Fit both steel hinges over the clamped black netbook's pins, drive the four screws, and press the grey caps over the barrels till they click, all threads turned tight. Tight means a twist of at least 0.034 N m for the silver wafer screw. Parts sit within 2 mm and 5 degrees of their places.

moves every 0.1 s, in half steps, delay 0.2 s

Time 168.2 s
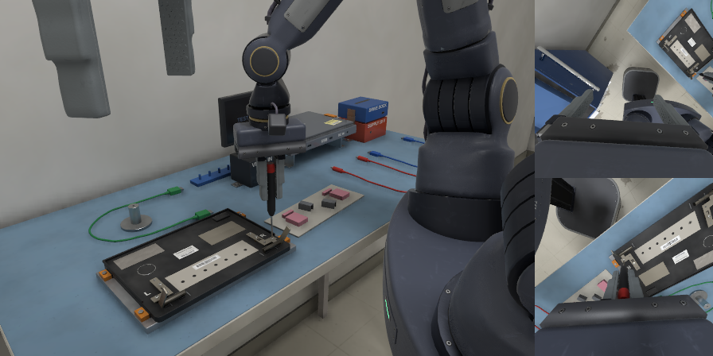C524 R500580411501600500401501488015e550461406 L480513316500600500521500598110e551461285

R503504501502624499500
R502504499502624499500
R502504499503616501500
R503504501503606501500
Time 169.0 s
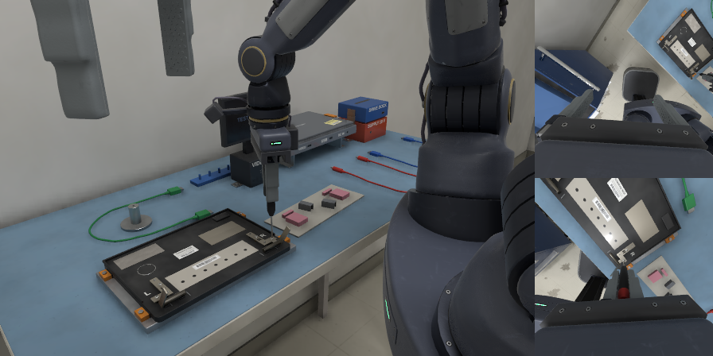C524 R500580411500600500486500599015e548468382 L480513316500600500521500598110e551461285

hold
R503498501
R503494501501498502500
R503494501501484502500
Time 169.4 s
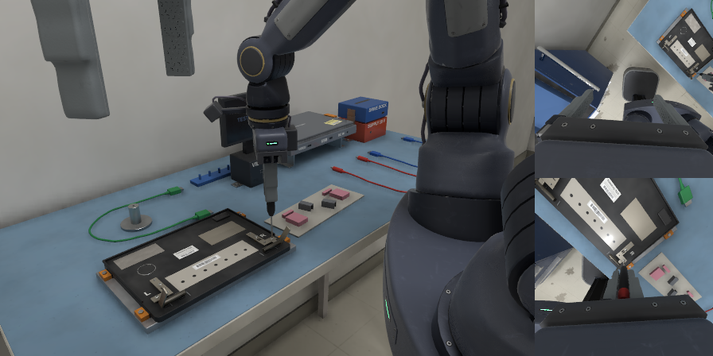C524 R500580411501600500491500600015e548469380 L480513316500600500521500598110e551461285

R503496501500462500500
R501498502500428500500
R501498502498398501500
R503498501498386501500
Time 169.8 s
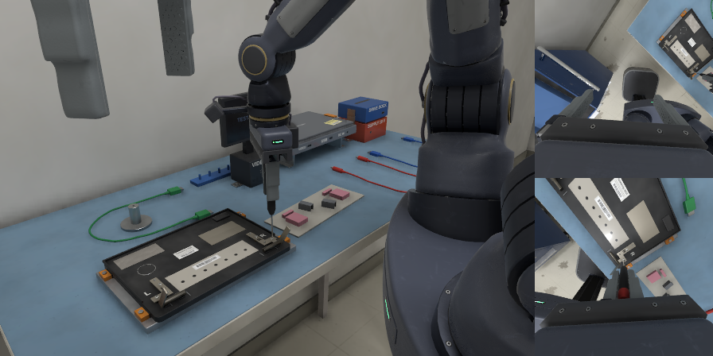C524 R500580411501600500472500596015e549467382 L480513316500600500521500598110e551461285

R503498501499380498500
R503498501500380500500
R501498502500378500500
R503498501500380500500
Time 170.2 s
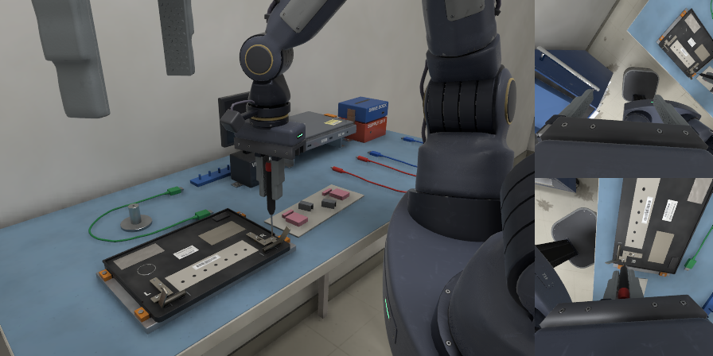C524 R500579411501600500410501544015e550463394 L480513316500600500521500598110e551461285

R502498499500378500500
R502500499497380499500
R503500501499380498500
R501498502500382500500
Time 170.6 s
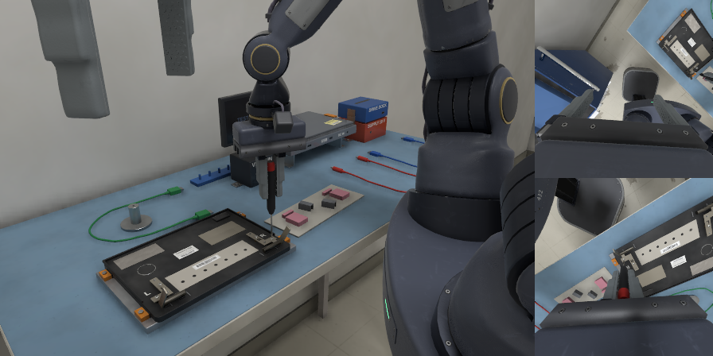C524 R500579411500600500409500458015e551461407 L480513316500600500521500598110e551461285

R503498501498380501500
R503500501498380501500
R503500501500380500500
R503498501500380500500
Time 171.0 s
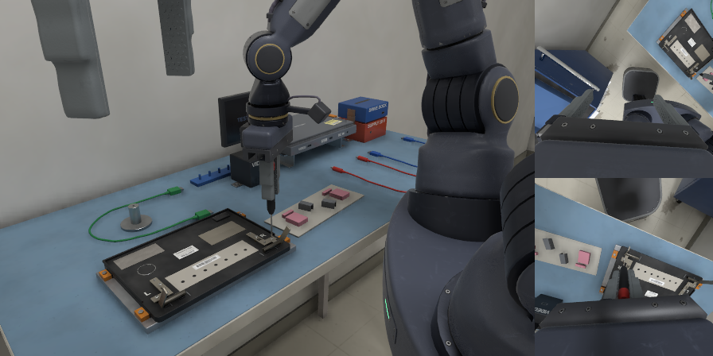C524 R500579411500600500474500403015e550461417 L480513316500600500521500598110e551461285

R503498501500378500500
R503498501500378500500e498506524
R502500499500380500500
R502500499500378500500
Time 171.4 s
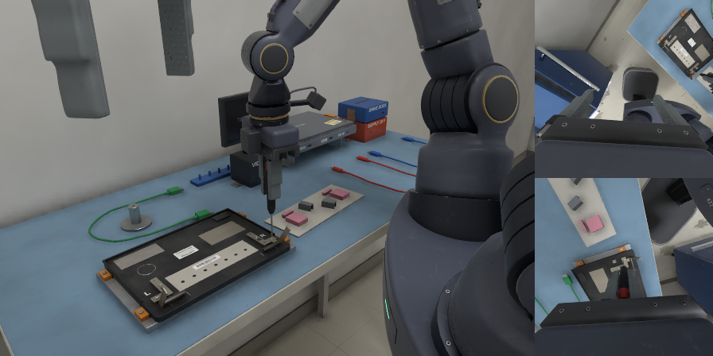C524 R500579411500600500557500418015e550462425 L480513316500600500521500598110e551461285

R501500502500380500500
R503498501498380501500
R502498499498378501500
R502498499500380500500
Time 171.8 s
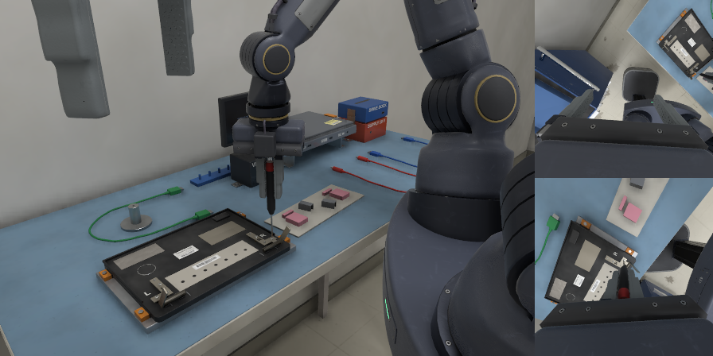C524 R500580411501600500600500492015e549464431 L480513316500600500521500598110e551461285

R503500501500378500500
R503500501500376500500
R503500501500380500500
R502498499500380500500
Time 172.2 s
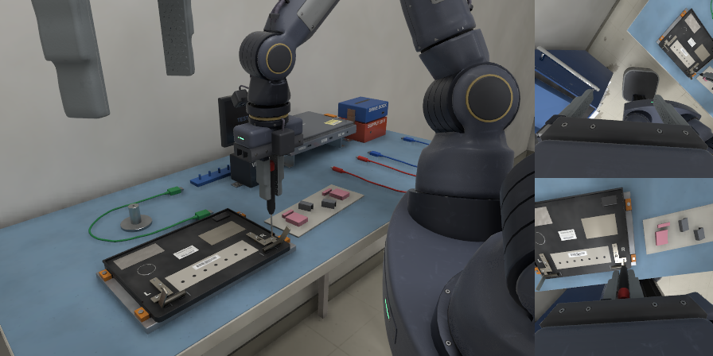C524 R500579411500600500570500571015e549466437 L480513316500600500521500598110e551461285

R502498499500390500500
R501500502500418500500e497506511
R503504501498452501500
R502504499
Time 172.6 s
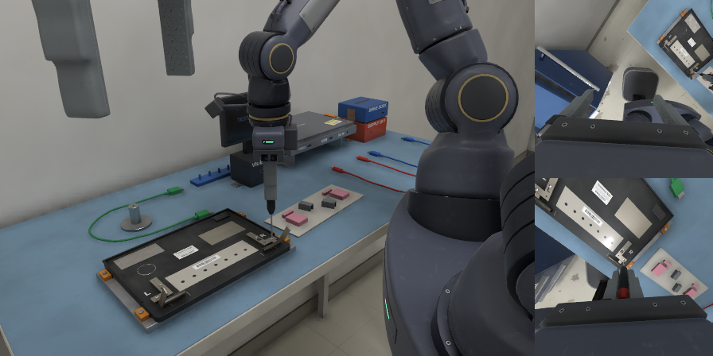C524 R500579411500600501496499600015e549468442 L480513316500600500521500598110e551461285

R502504499500502500500
R502502499502538499500
R501502502500572500500
R503502501500598500500
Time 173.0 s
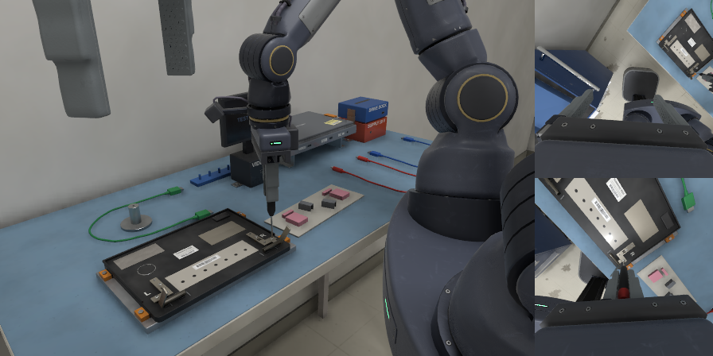C524 R500580411500600500486500599015e548468442 L480513316500600500521500598110e551461285

R503502501500614500500
R503502501503620501500
R503502501500624500500
R503502501500622500500
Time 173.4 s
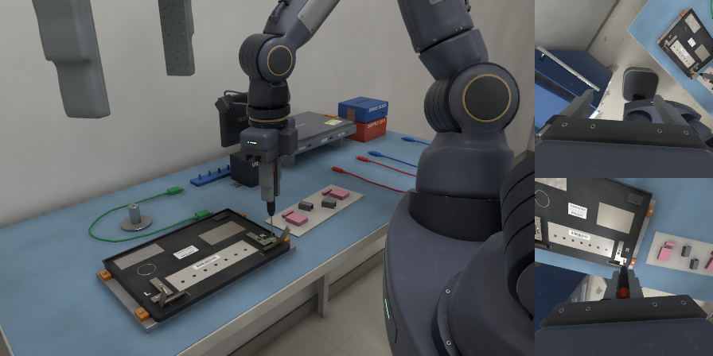C524 R500580411500600500556500583015e548467439 L480513316500600500521500598110e551461285

R503502501500622500500e499490466
R502502499502624499500
R502502499502622499500
R503502501500622500500
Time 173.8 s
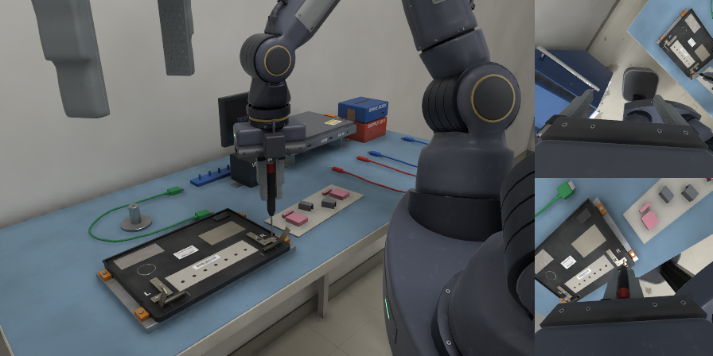C524 R500580411500600499599500511015e549465433 L480513316500600500521500598110e551461285

R503502501501622502500
R503502501501622502500
R503502501502624499500
R501502502500622500500
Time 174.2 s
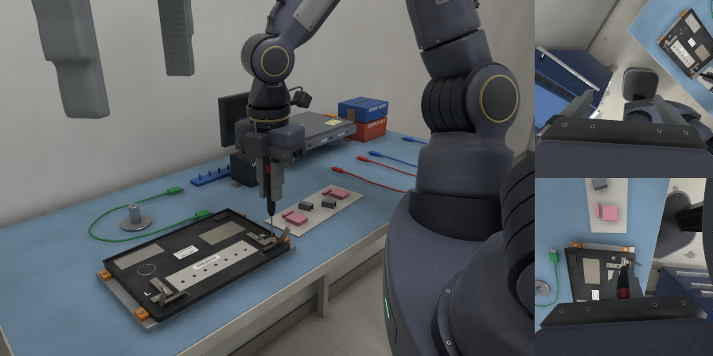C524 R500580411500600500572500430015e549463427 L480513316500600500521500598110e551461285

R503502501500622500500
R503502501501622502500e497496451
R502504499503624501500
R502504499502622499500
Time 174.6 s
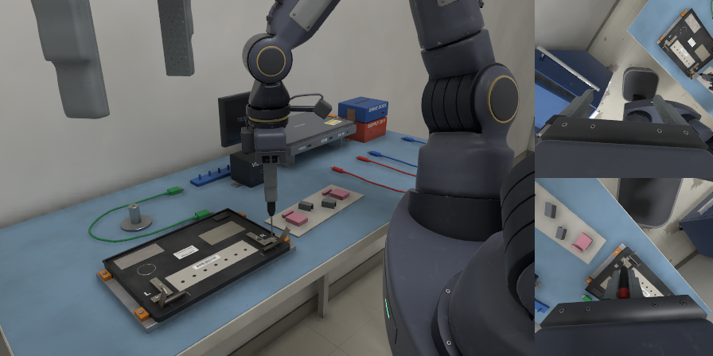C524 R500580411501600499492499400015e549462421 L480513316500600500521500598110e551461285

R503504501500624500500
R503504501501626502500
R503506501501622502500
R503508501500624500500
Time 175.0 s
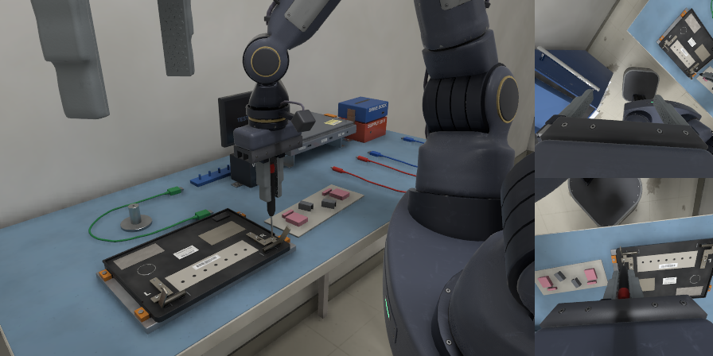C524 R500580411501600500418500442015e549461410 L480513316500600500521500598110e551461285

R503508501500624500500
R503508501502620499500
R503508501503610501500
R503508501501580502500
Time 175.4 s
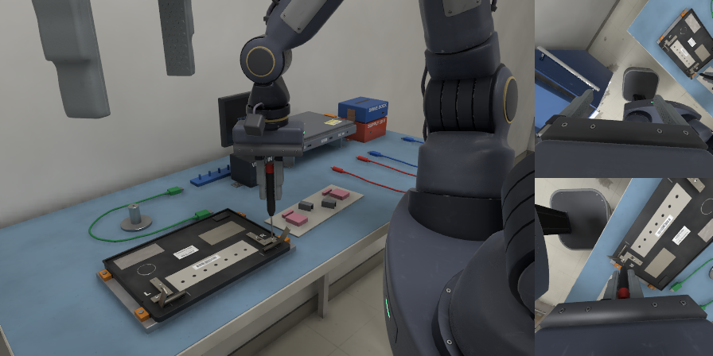C524 R500580411501600500403501525015e549462400 L480513316500600500521500598110e551461285

R503508501501548502500
R501508502500524500500
hold
hold
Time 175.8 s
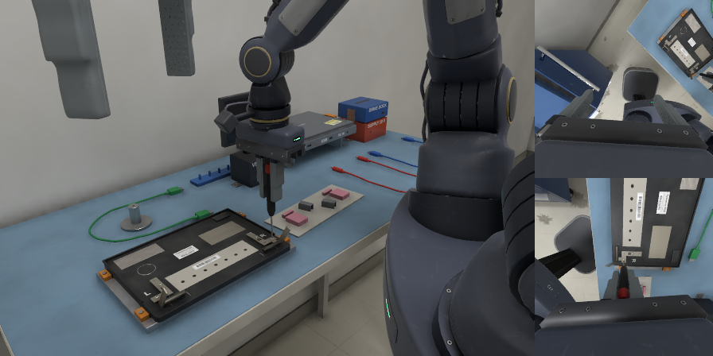C524 R500580411500600500426500567015e549464391 L480513316500600500521500598110e551461285

hold
R503508501501512502500
R503508501501526502500
R503508501500550500500
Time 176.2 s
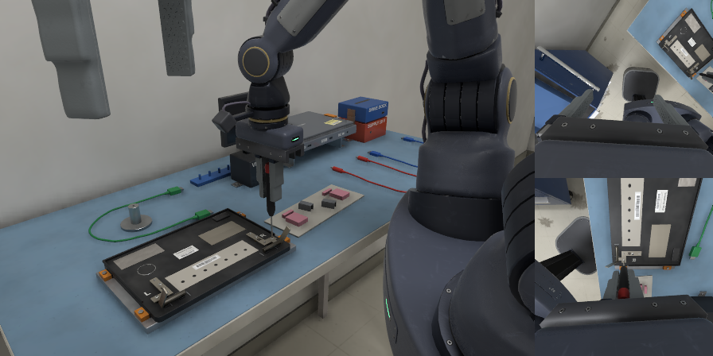C524 R500580411501600500428501569015e548464390 L480513316500600500521500598110e551461285

R501508502500572500500
R503508501500582500500
R503508501501578502500
R503508501501556502500
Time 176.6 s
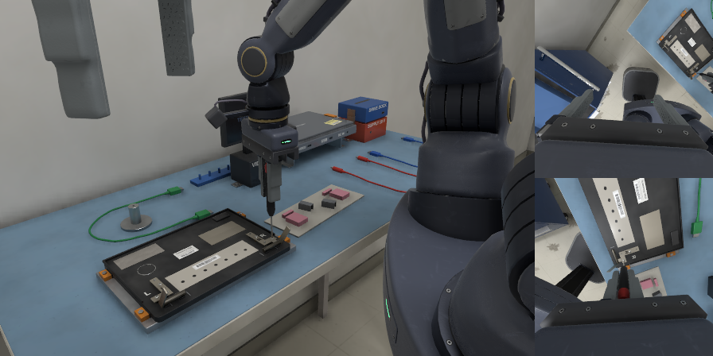C524 R500580411501600500459501591015e548466385 L480513316500600500521500598110e551461285

R503508501500534500500
R503508501500518500500
hold
hold
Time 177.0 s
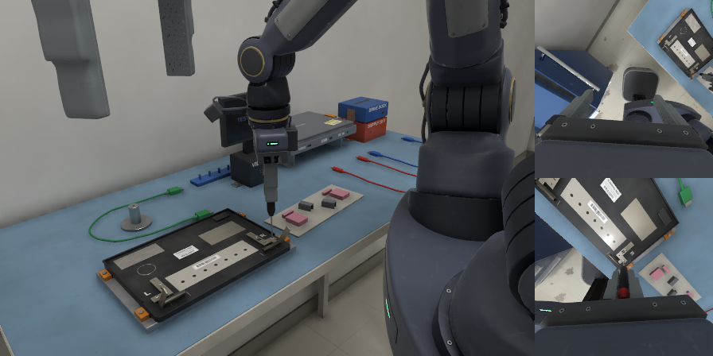C524 R500580411501600500492500600015e547469379 L480513316500600500521500598110e551461285

R503502501
R503496501
R503480501500500500500
R503468501500494500500
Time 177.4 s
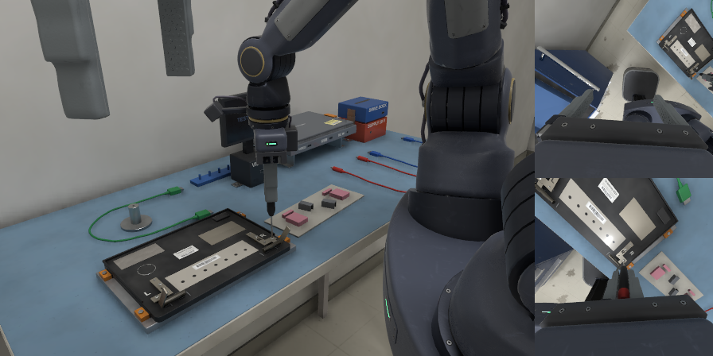C524 R500580411501600500494500600015e547469378 L480513316500600500521500598110e551461285

R501470502500474500500
R500482500500452500500
R498492501500422500500
R498498501500400500500
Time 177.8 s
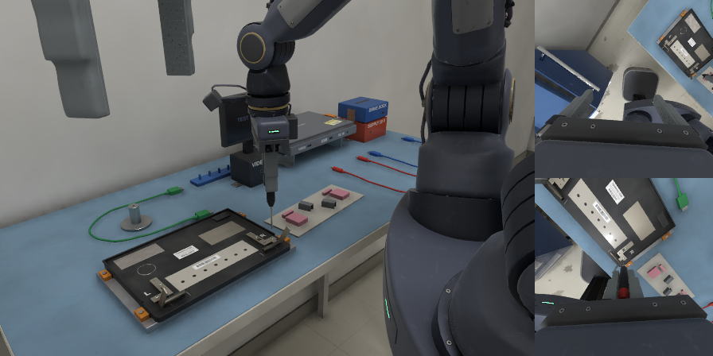C524 R500575411501600500482500598015e551467379 L480513316500600500521500598110e551461285

R499500503498390501500
R499500503498386501500
R498498501498384501500
R497498499500382500500
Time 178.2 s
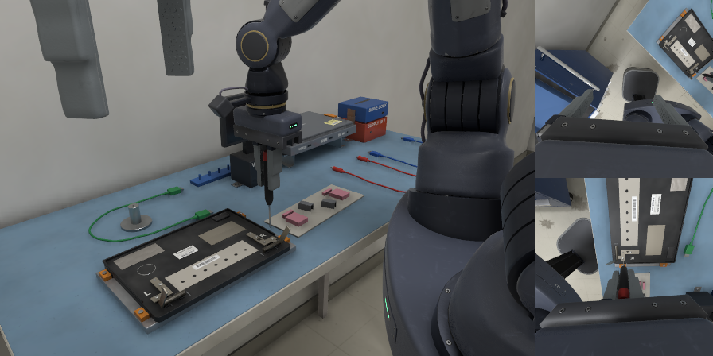C524 R499575411500600500422500562015e552463390 L480513316500600500521500598110e551461285

R497498502500384500500
R497500502500384500500
R498500501500384500500
R500498500500386500500e501500541
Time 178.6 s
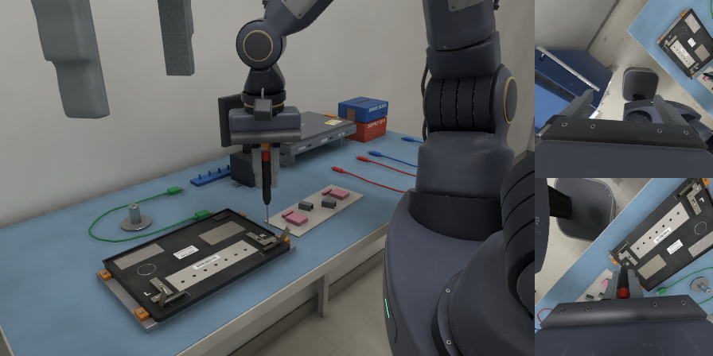C524 R498575411500600500402500481015e553460403 L480513316500600500521500598110e551461285

R499498503500384500500
R499500503500386500500
R498500501500384500500
R498498501500384500500
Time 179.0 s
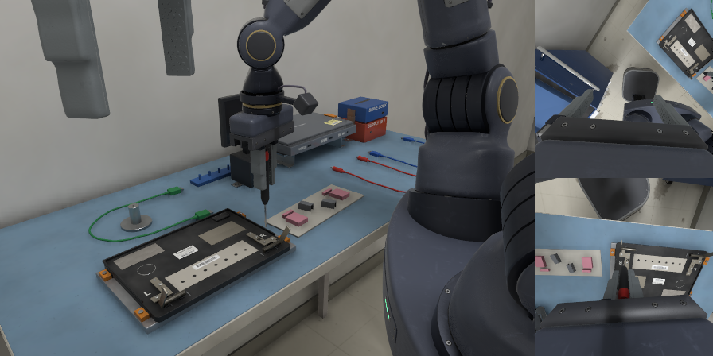C524 R497575412500600501448500414015e552460413 L480513316500600500521500598110e551461285

R497498502500382500500
R497498502500382500500
R498500501500384500500
R498500501500386500500e494506522
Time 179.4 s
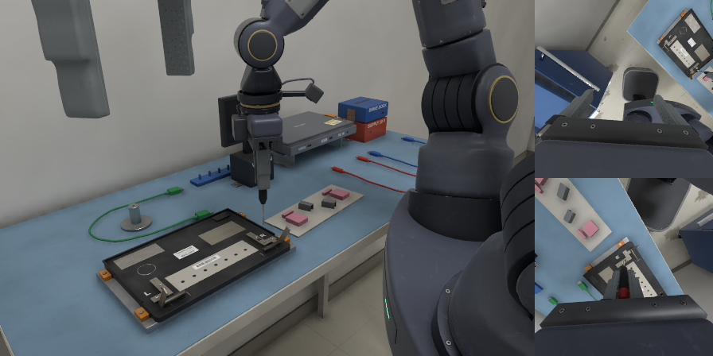C524 R496575412500600500531500405015e552461421 L480513316500600500521500598110e551461285

R498498501500386500500
R498498501500386500500
R497500502500382500500
R497500502500382500500
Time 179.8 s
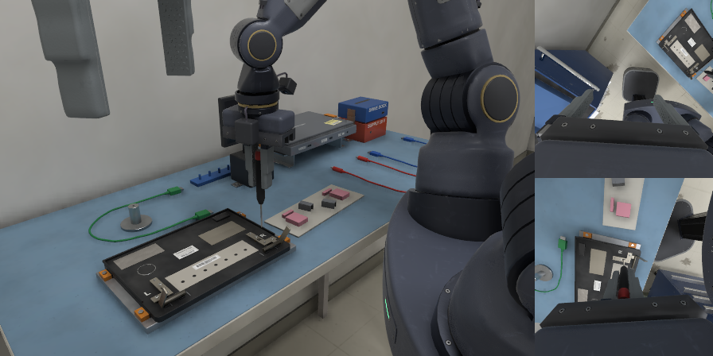C524 R495575412500600500591500458015e551462427 L480513316500600500521500598110e551461285

R498498501500382500500
R498498501500384500500
R498500501500384500500
R496500500500382500500
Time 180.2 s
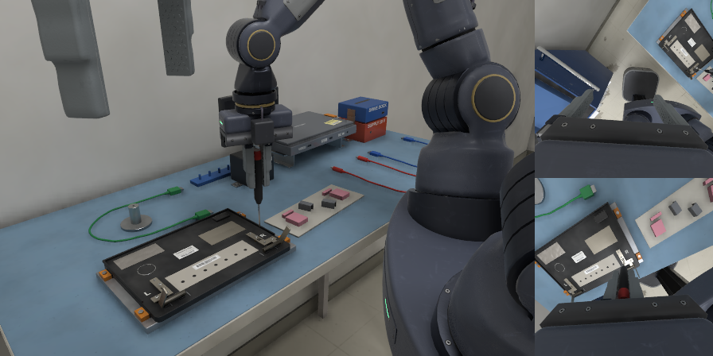C524 R494575412500600500591500541015e550464433 L480513316500600500521500598110e551461285

R496498500500384500500e496508516
R498498501500388500500
R500498500500404500500
R500500500500422500500
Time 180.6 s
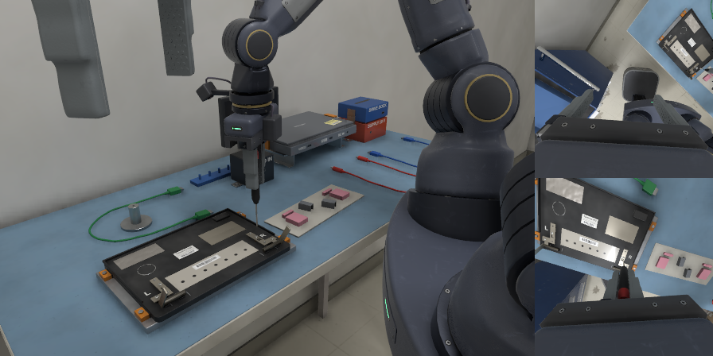C524 R493575412500600500530500595015e548466437 L480513316500600500521500598110e551461285

R500500500500450500500
R500500500498474501500
hold
R503498501500498500500
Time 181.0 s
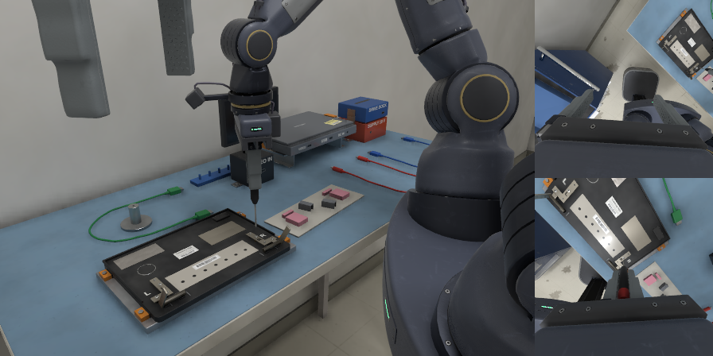C524 R493575412500600500482500598015e548467440 L480513316500600500521500598110e551461285

hold
R502498499
hold
hold
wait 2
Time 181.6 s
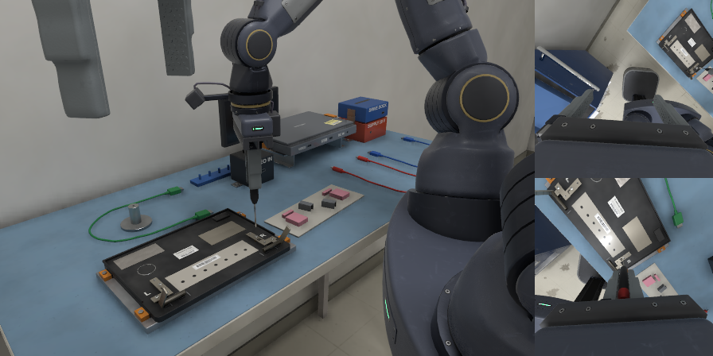C524 R493575412500600500480500598015e548468441 L480513316500600500521500598110e551461285

R503504501
R502510499
R502516499
R502518499
R504516500
R503514501
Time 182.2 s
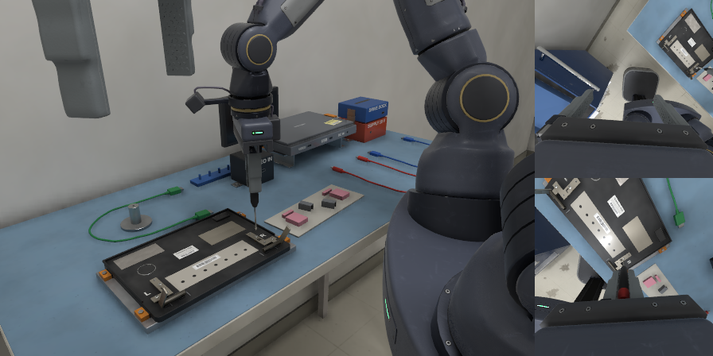C524 R493577412500600500480500598015e546468441 L480513316500600500521500598110e551461285

R500508500
R502504499500508500500
R503502501500536500500
R503502501498568501500
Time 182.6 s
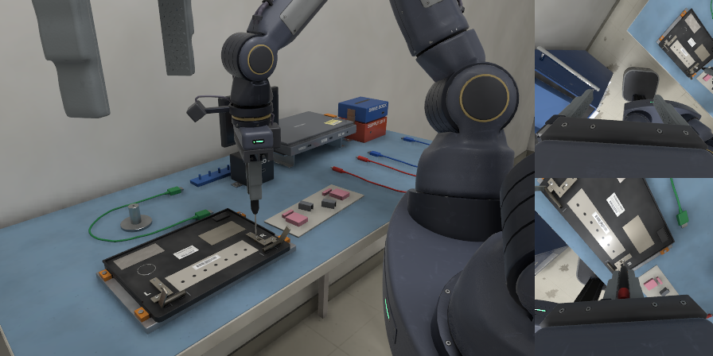C524 R493580412500600500480500598015e544469440 L480513316500600500521500598110e551461285

R503502501498596501500
R502502499500612500500
R502502499500620500500
R502502499500622500500e497488463
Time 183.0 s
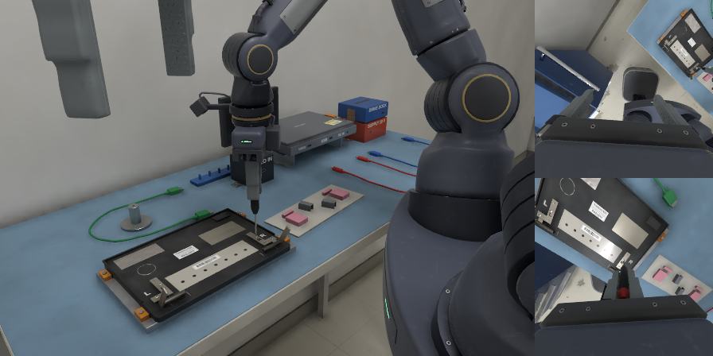C524 R493580412500600500522500598015e545468438 L480513316500600500521500598110e551461285

R502502499500622500500
R502502499500622500500
R502502499500622500500
R503502501498622501500
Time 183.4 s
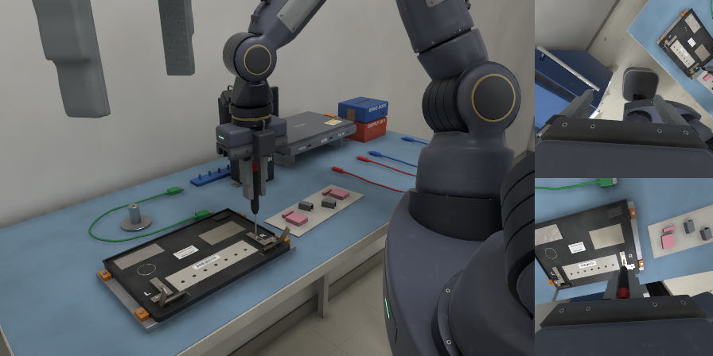C524 R493580412500600500588500547015e545466431 L480513316500600500521500598110e551461285

R503502501499622503500
R502502499501624502500
R502502499500620500500e497496455
R502502499498620501500
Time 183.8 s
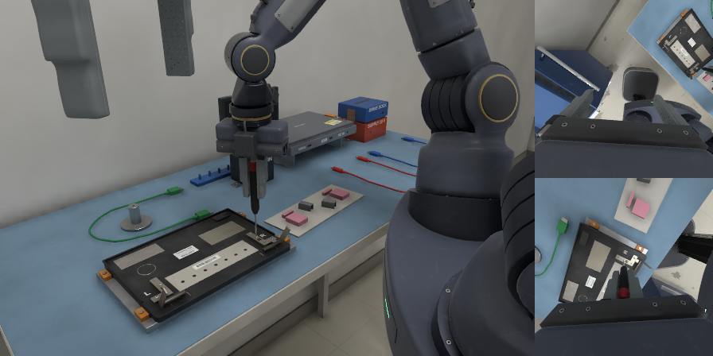C524 R493580412500600500592500462015e545464425 L480513316500600500521500598110e551461285

R502504499498622501500
R502504499500622500500
R502504499500622500500
R502504499499622503500
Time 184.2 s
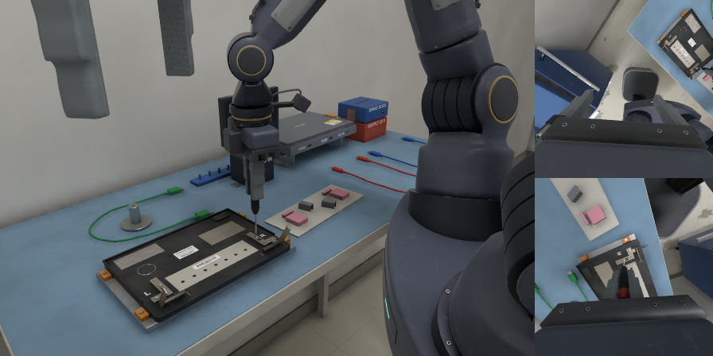C524 R493580412500600500531500405015e545463417 L480513316500600500521500598110e551461285

R503504501499622503500e498504444
R503504501498620501500
R502504499500622500500
R502504499500622500500
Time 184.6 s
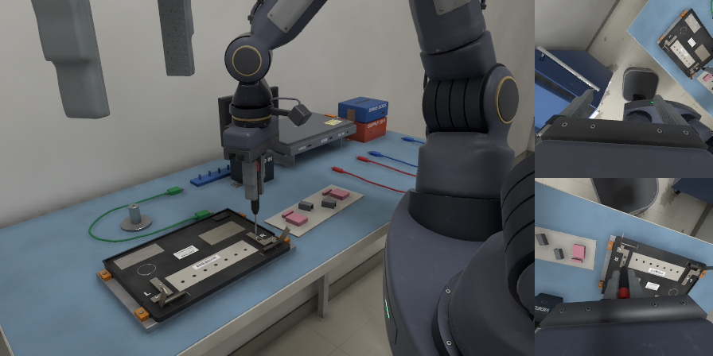C524 R493580412500600500447500415015e545463407 L480513316500600500521500598110e551461285

R502504499500620500500
R503504501501620502500
R502504499501620502500
R503504501500622500500
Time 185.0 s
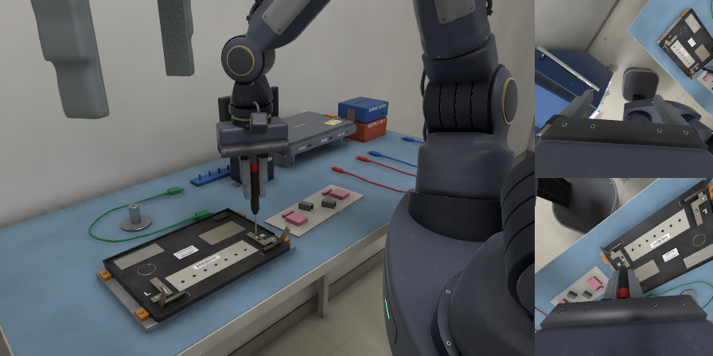C524 R493580412500600500401500486015e545465395 L480513316500600500521500598110e551461285

R503504501500620500500e488530431
R503504501501620502500
R502504499501612502500
R502504499500604500500
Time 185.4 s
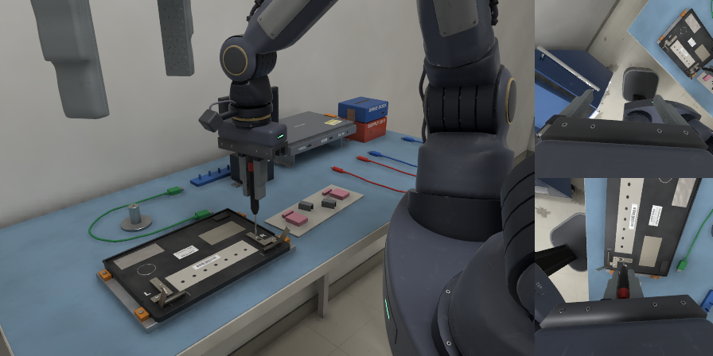C524 R493580412500600500426500567015e543470382 L480513316500600500521500598110e551461285

R502504499500578500500
R502502499500546500500
R503502501500520500500
R503502501498506501500
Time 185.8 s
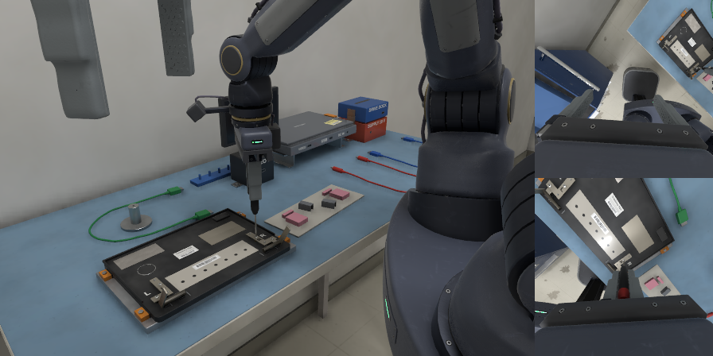C524 R493580412500600500487500599015e542476371 L480513316500600500521500598110e551461285

hold
hold
R502498499
R502494499500498500500
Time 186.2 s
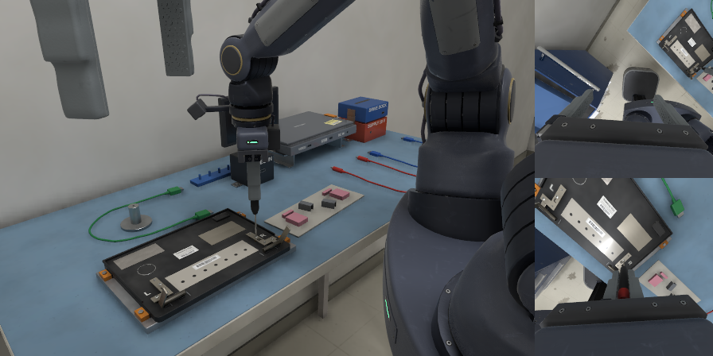C524 R493580412500600500496500600015e542477370 L480513316500600500521500598110e551461285

R502494499500484500500
R503496501500462500500
R503498501500430500500
R501498502500402500500e508472546
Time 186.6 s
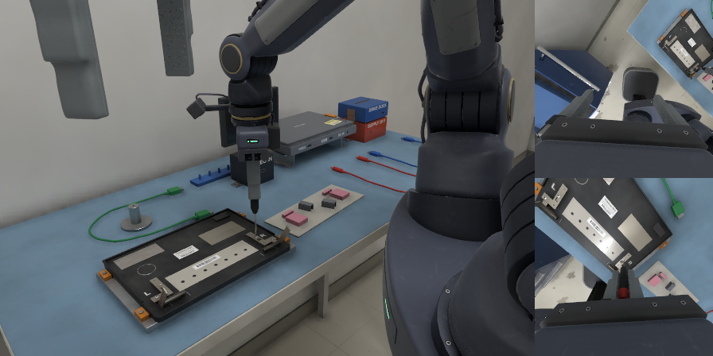C524 R493579412500600500491500600015e542476371 L480513316500600500521500598110e551461285

R502498503500386500500
R503498501500382500500
R503498501500380500500
R503500501500382500500
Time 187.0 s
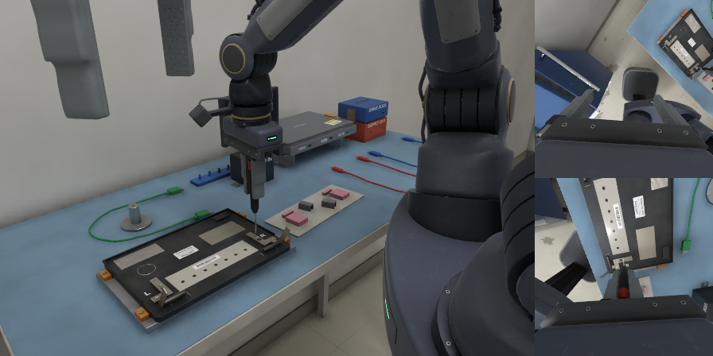C524 R493579412500600501434500575015e544471380 L480513316500600500521500598110e551461285

R501500502500382500500
R503498501500382500500
R503498501500382500500
R503498501500382500500e501492550
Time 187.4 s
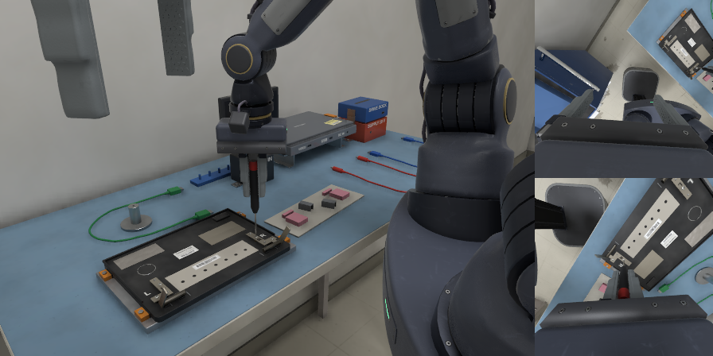C524 R493579412500600500400500497015e545465394 L480513316500600500521500598110e551461285

R503498501500382500500
R503498501500380500500
R503500501502380499500
R501500502502382499500
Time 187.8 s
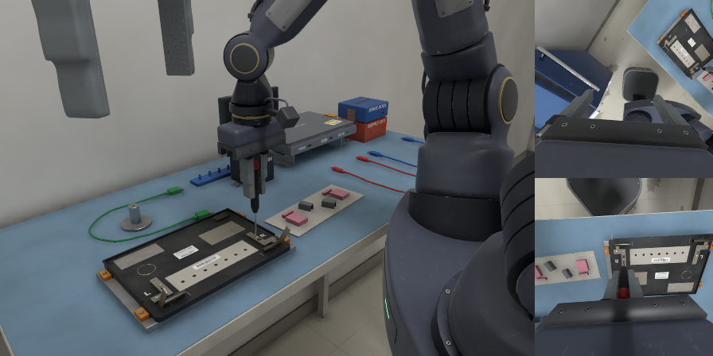C524 R493579412499600500437500423015e546463405 L480513316500600500521500598110e551461285

R500498500500382500500
R503498501500380500500
R503498501500380500500
R503500501500380500500e498504533
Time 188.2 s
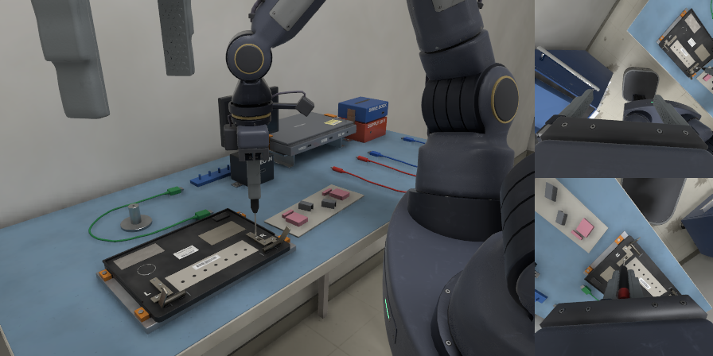C524 R493579412500600500518500402015e546463416 L480513316500600500521500598110e551461285

R503500501500382500500
R503500501502382499500
R503498501500382500500
R502498499500382500500
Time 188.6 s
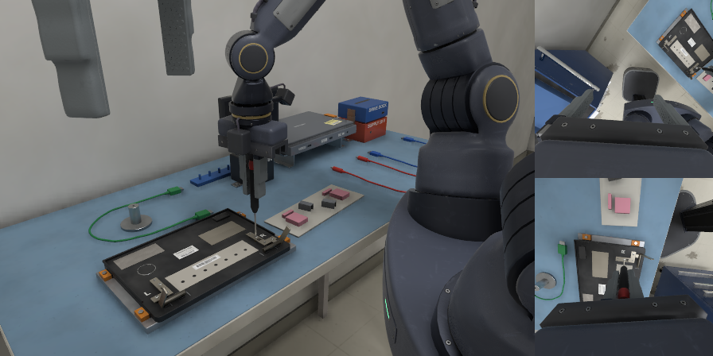C524 R493579412500600500587500450015e546463423 L480513316500600500521500598110e551461285

R502498499500382500500
R502500499500380500500
R503498501500378500500
R503498501500380500500e500508523
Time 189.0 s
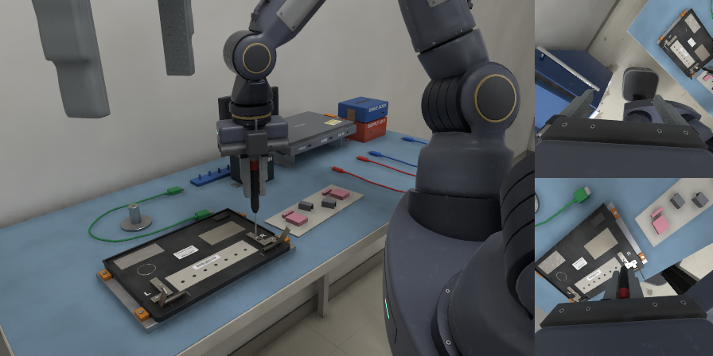C524 R493579412500600500595500533015e545465431 L480513316500600500521500598110e551461285

R503498501500382500500
R502500499500394500500
R501502502500420500500
R503502501500450500500
